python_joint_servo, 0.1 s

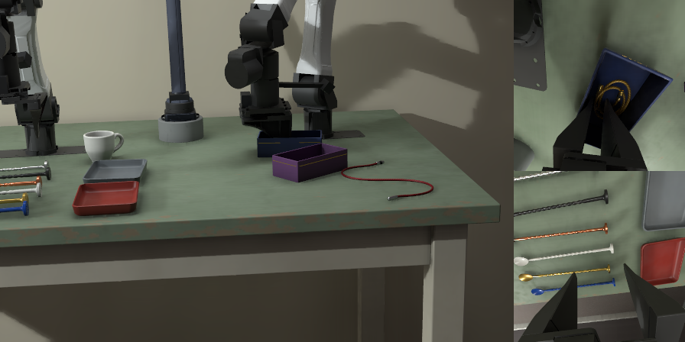R joints 0 25 75 80 89 0, 397 -296 117, -1 2 -100, -1 100 2, 75. L joints 43 -11 139 56 86 -48, 184 211 17, -11 0 -99, 99 -2 -11, 19. Camera 1882 -43 433, -96 11 -27, 12 99 -3
right.servo_j([0.002, 0.435, 1.311, 1.402, 1.553, -0.003])
right.gripper.move(0.075)
left.servo_j([0.755, -0.191, 2.427, 0.984, 1.496, -0.834])
left.gripper.move(0.019)

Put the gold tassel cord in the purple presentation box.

left.gripper.move(0.015)
